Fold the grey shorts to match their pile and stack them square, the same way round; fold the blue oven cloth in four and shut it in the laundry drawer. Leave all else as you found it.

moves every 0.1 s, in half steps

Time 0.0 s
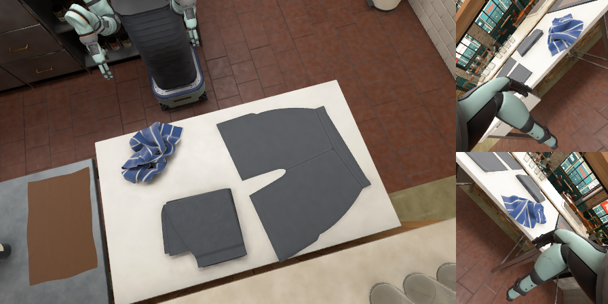C573 R365733416500600500526500403081t513490603i518589604m503590605e352744484 L455725447500600500474500597080t513510603i518411604m503410605e434742506

R499496502 L499496502
Le511502501
Le523504502
L501498503e527506504
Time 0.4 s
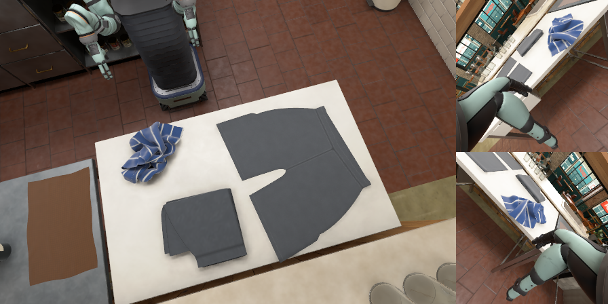C573 R365732416500600500526500403081t513490603i518589604m503590605e352743484 L455725447500600500474500597080t513510603i518411604m503410605e436742506

Le517504502
hold
hold
hold
B501502500
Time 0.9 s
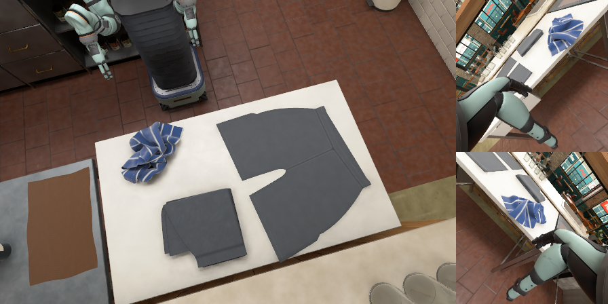C573 R365732416500600500526500403081t513490603i518589604m503590605e352743484 L455725447500600500474500597080t513510603i518411604m503410605e438743506

B502507500
B505515500
B508524500
B510532500
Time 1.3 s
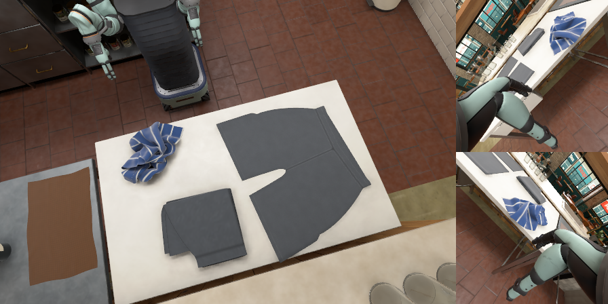C573 R369733415501600500526500403081t513490603i518589604m503590605e359743484 L459725447501600500474500597080t513510603i518411604m503410605e445743506

B512539500
B515545500
B517550500
B518555500
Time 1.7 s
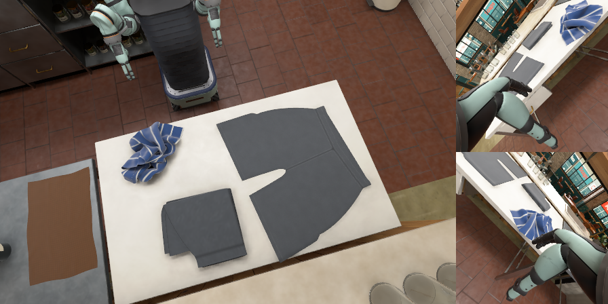C573 R392732414500600500526500403081t513490603i518589604m503590605e379743483 L482725446500600500474500597080t513510603i518411604m503410605e465743504

B519560500
B520563500
B521565500
B521567501
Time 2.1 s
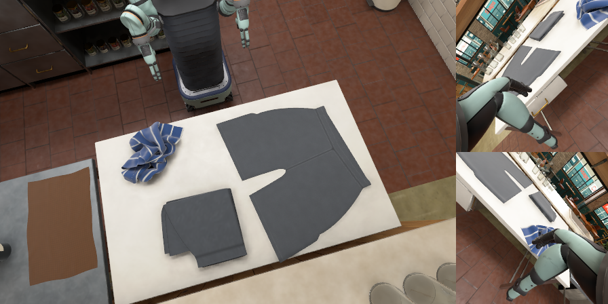C573 R421732413500600500526500403081t513490603i518589604m503590605e408743481 L511725444500600500474500597080t513510603i518411604m503410605e494743503

R501498503 B521566501
B521564500
B521562500
B519560500
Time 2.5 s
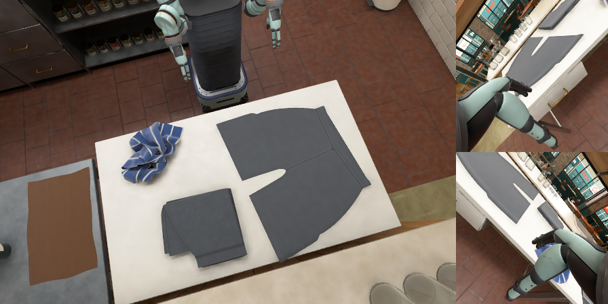C573 R451732411500600500526500403081t513490603i518589604m503590605e438744480 L541725443500600500474500597080t513510603i518411604m503410605e524743501

B518555500
B516550500
B514544500
B512538500
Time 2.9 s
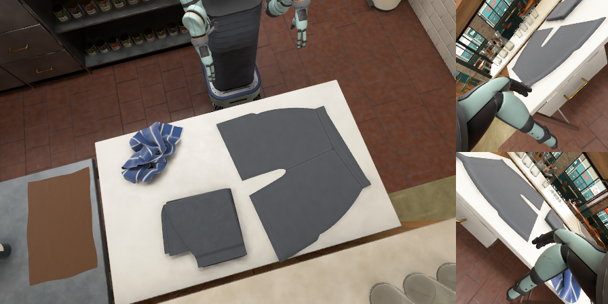C573 R475732410500600500526500403081t513490603i518589604m503590605e462744479 L565726442500600500474500597080t513510603i518411604m503410605e547743500

B510531500
B508523500
B505515500
hold
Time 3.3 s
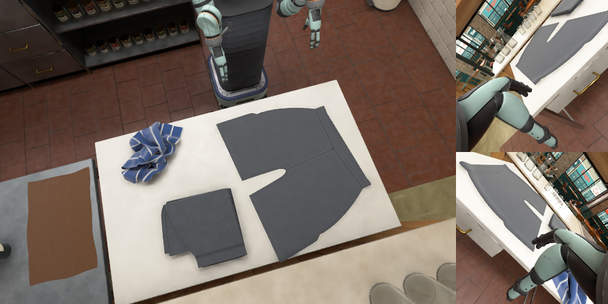C573 R486732409500600500526500403081t513490603i518589604m503590605e473744478 L576726441500600500474500597080t513510603i518411604m503410605e558743500

hold
hold
hold
hold
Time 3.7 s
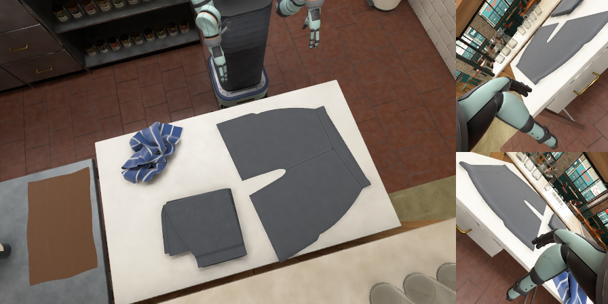C573 R486733410500600500526500403081t513490603i518589604m503590605e473744478 L576725441500600500474500597080t513510603i518411604m503410605e559743500

hold
hold
hold
hold
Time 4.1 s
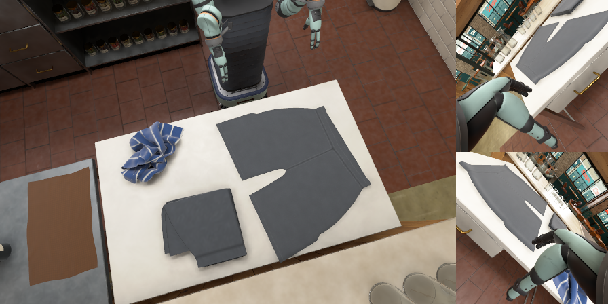C573 R486733409500600500526500403081t513490603i518589604m503590605e473744478 L576725441500600500474500597080t513510603i518411604m503410605e559743500

B502500500
B510500500
B523500500
B535500500
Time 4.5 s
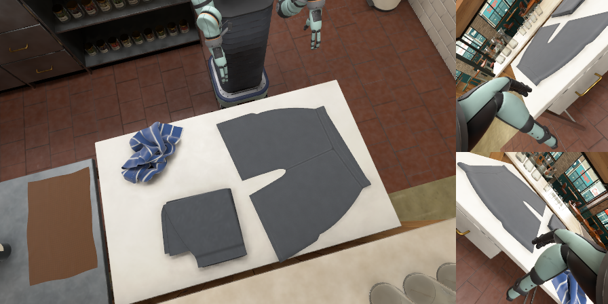C573 R487732407500600500526499403081t513490603i518589604m503590605e474744473 L577724438500600499474501597080t513510603i518411604m503410605e561743495

B545500501
B553500501
B558500501
B558500501
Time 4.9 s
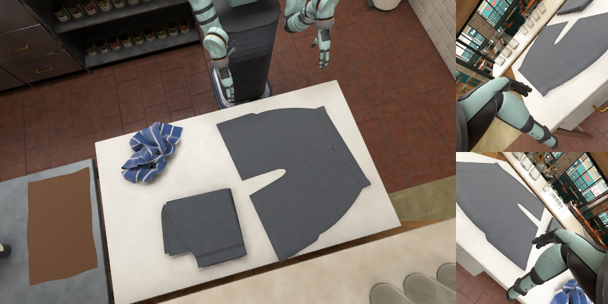C573 R494733383500600500526500403081t513490603i518589604m503590605e480744451 L583726415500600500474500596080t513510603i518411604m503410605e566743474

B555500500
B550500500
B541500500
B530500500
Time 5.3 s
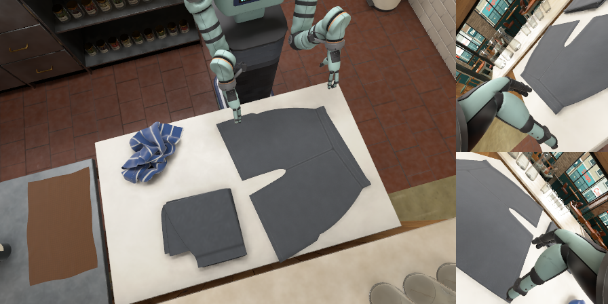C573 R500733361500600501526501404081t513490603i518589604m503590605e486744431 L589726393500600500474500596080t513510603i518411604m503410605e571743453

B517500501
hold
hold
hold
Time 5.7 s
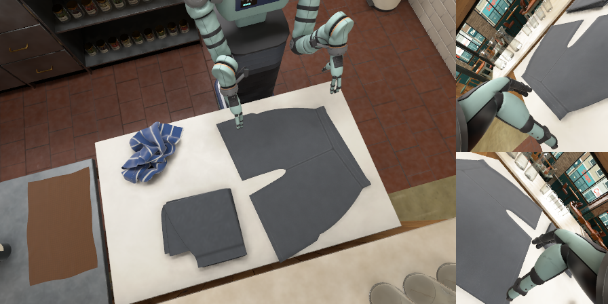C573 R501732358500600500526500404081t513490603i518589604m503590605e488744427 L590725390500600500473500596080t513510603i518411604m503410605e572743449

hold
hold
hold
hold
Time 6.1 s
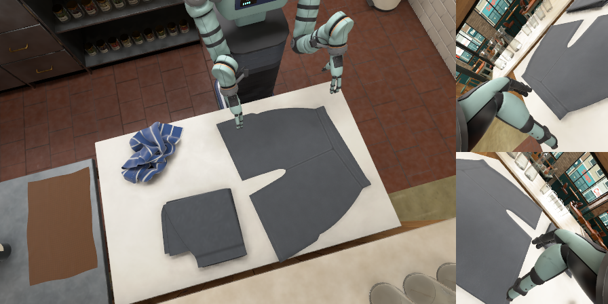C573 R501733357500600501526501404081t513490603i518589604m503590605e487744426 L591726390500600500473500596080t513510603i518411604m503410605e573743449

hold
E499501
E490515
R500498500 E474538
